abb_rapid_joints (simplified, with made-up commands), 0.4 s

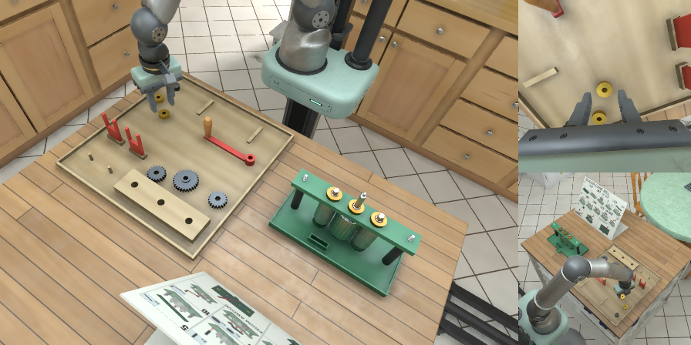R joints 40 29 17 115 -14 38 -85, 452 -200 55, 0 0 -100, 94 -34 0, 41. Torso joints 536. Base. Camera 924 331 718, -54 -25 -81, -54 84 10
MoveAbsJ [40.1,29.1,17.2,115.0,-13.5,37.8,-84.5], v10, fine, tool0;
g_MoveTo 40.8;
Set_torso [535.7];
Set_base [0.0,0.0,0.0];

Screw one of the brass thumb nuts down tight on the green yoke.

MoveAbsJ [39.0,31.8,16.0,115.6,-14.9,34.6,-83.2], v80, fine, tool0;
